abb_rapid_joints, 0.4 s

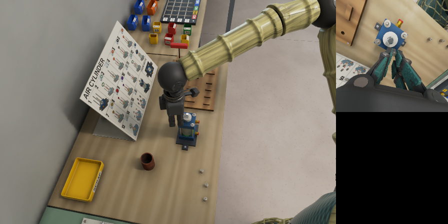R joints 141 35 50 107 -52 -76 18, 672 -138 144, -1 0 -100, -57 82 1, 11. Torso joints 452. Base. Camera 403 276 921, 33 -46 -83, -86 -51 -7
MoveAbsJ [141.3,34.7,50.2,107.1,-51.7,-76.0,17.6], vmax, fine, tool0;
g_MoveTo 10.7;
Set_torso [452.0];
Set_base [0.0,0.0,0.0];

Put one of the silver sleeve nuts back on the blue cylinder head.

MoveAbsJ [141.3,34.6,50.0,107.1,-51.8,-75.9,17.9], vmax, fine, tool0;
g_MoveTo 25.8;
Set_base [0.1,0.0,0.0];
